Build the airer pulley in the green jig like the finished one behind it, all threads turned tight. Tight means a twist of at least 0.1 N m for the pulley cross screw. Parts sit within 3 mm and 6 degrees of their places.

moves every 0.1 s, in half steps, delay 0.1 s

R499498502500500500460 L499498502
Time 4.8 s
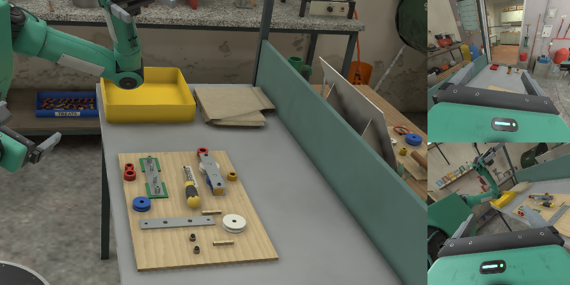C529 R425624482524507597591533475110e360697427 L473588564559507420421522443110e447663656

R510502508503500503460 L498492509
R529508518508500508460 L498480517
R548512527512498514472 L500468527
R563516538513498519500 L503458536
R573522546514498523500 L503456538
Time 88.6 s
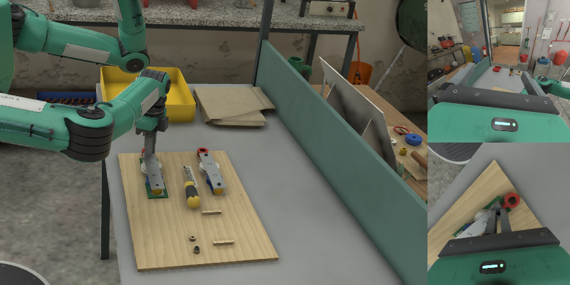C529 R473698586500600501545499589009e448636496 L474573577559507420421521443110e448651662

R498500499502608501500
R498500499500606500500
R498500499500608500500e499516502
R498500499500608500500
R498500499500608500500
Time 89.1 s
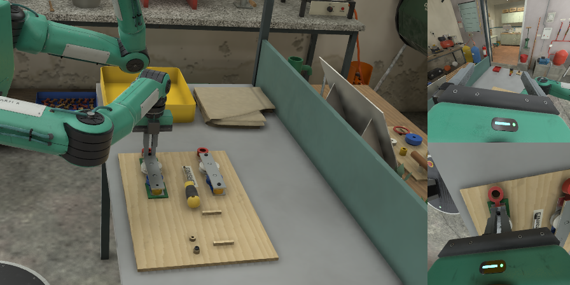C529 R473698586500600501600500507009e447639496 L474573577559507420421521443110e449651662

R498500499500608500500
R498500499500608500500e497518503
R498500499500606502500
R498500499500608502500
R498500499500608500500
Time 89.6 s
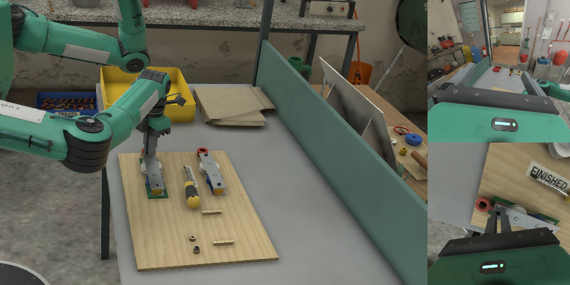C529 R473698587499600501557502418009e447643496 L474573577559507420421521443110e449651662

R498500499500608500500
R498500499500608500500e495522505
R498500499500608500500
R497500497500606502500
R497500497500606502500
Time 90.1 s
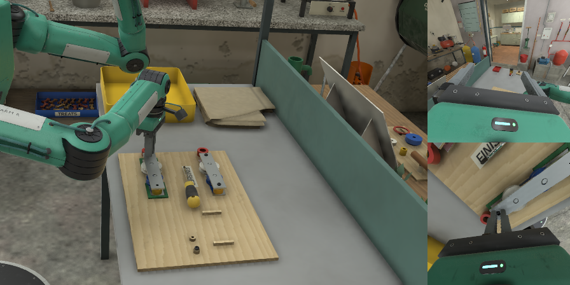C529 R473698587500600502459502409009e446648496 L474573577559507420421521443110e448651662

R497502497499608502500
R497502497498608500500
R497502497498604500500e492528508
R497502497499588502500
R497502497500566502510
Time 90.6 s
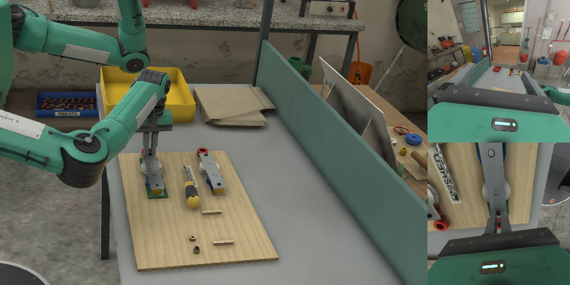C529 R473697587500600502402500482009e444653497 L474573577559507420421521443110e448651662

R497502497500536500508
hold
hold
R498496499500494500500
R498496499500474500500
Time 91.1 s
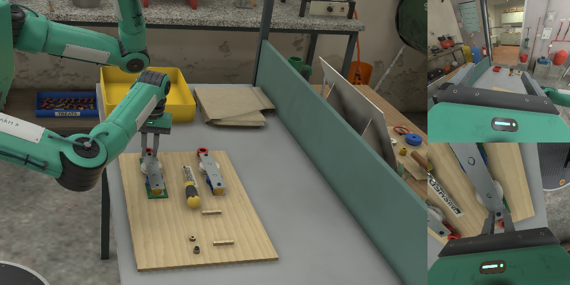C529 R473698586500600501400500497019e444654497 L474573577559507420421521443110e449651662

R498498499500450500500
R498498499500422500500
R498498499502402500500
R498498499502394500500
R498496499500392498500
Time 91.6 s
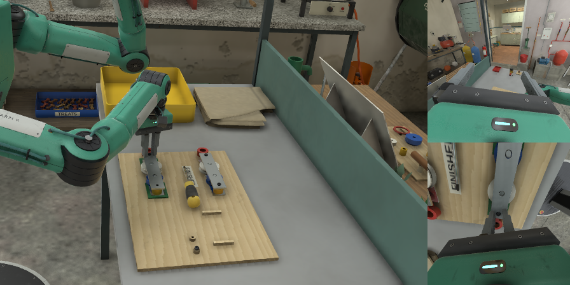C529 R472698586499600502430501428017e445650496 L474573577559507420421521443110e448651662

R500496498500392498500
R498496499502392500500
R498498499502392500500
R498498499500392498500
R500498498500392498500
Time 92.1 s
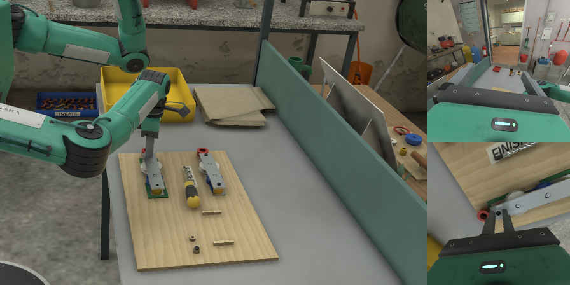C529 R473698586500600501526501403017e447644496 L474573577559507420421521443110e448651662

R498498499502392500500
R498498499502394500500
R498498499500394500500
R498498499500392498500
R500496498501392498500
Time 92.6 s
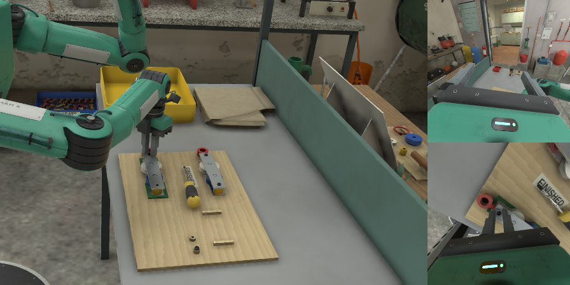C529 R472698586500600501596501473017e447640496 L474573577559507420421521443110e448651662

R500496498502392500500
R498498499500392500500
R498498499500392498500e501496504
R498498499500392498500
R498498499500392500500
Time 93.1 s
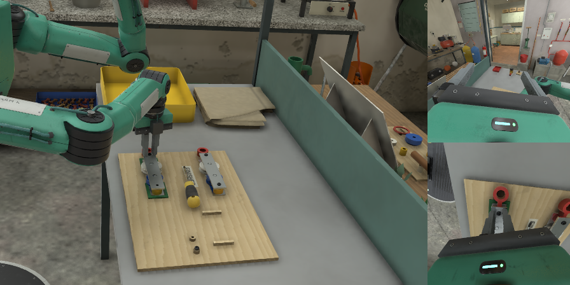C529 R473698586500600501573499569017e448637495 L474573577559507420421521443110e449651662

R498496499500392500500
R498498499502394500500
R498498499501392498500
R500498498500392498500
R498496499500392498500
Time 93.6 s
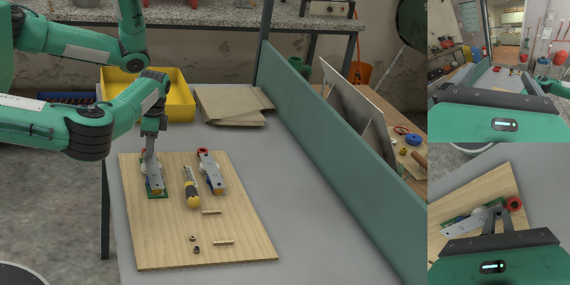C529 R473698586500600502478498598017e448634495 L474573577559507420421522443110e449651662

R498498499500392500500
R498498499500396500500
R498498499500414498500
R498498499500436498500
R498498499500464500500
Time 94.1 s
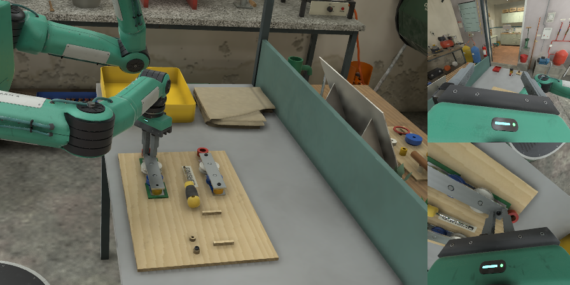C529 R472698586500600501412499547017e448633496 L474573577559507420421521443110e449651662

hold
hold
R498498499500500500483
hold
hold
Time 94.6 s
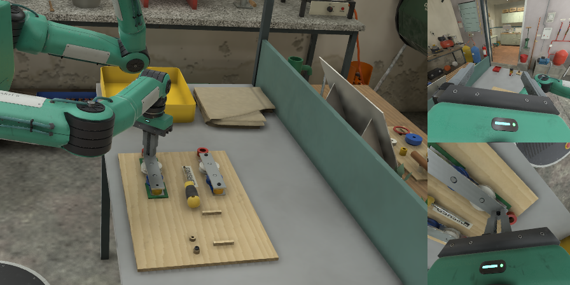C529 R473698586499600501409499542009e448633496 L474573577559507420421521443110e449651662

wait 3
R498498499500526500500
R498498499500554500500
R498498499500580500500
R498498499500598500500e498514500
R498498499500606500500
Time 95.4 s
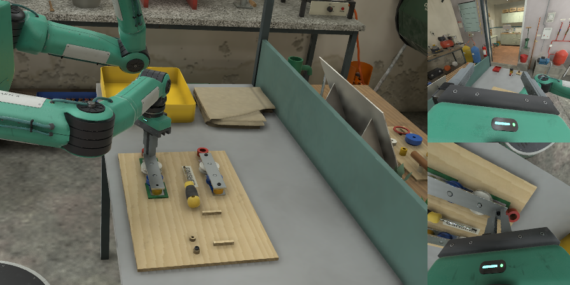C529 R473698586500600501438499579009e448634496 L474573577559507420421521443110e449651662

R498498499502608501500
R498498499502608501500
R498498499500608502500
R498498499500608500500
R498498499500608500500
